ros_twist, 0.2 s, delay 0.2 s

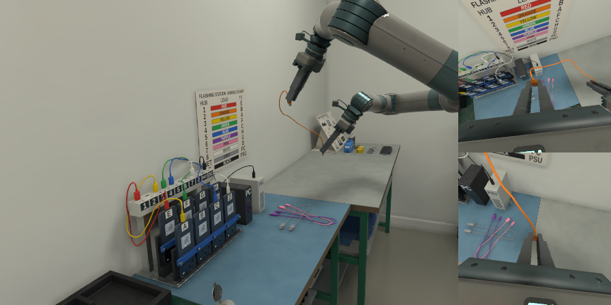R 623 -197 241, 59 5 -80, 7 -100 -1, 12. L 667 93 494, 51 -10 -86, -19 -98 0, 16. Base. Camera 248 1283 566, 49 -84 -21, -87 -49 -5

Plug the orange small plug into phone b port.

right_twist: {linear: {x: 0.020, y: 0.016, z: 0.152}, angular: {x: 0.00, y: 0.02, z: 0.03}}
right_gripper: {position: 0.000}
left_twist: {linear: {x: -0.020, y: 0.161, z: -0.165}, angular: {x: -0.01, y: -0.13, z: 0.13}}
left_gripper: {position: 0.000}
cmd_vel: {linear: {x: 0.000, y: 0.000}, angular: {z: 0.00}}
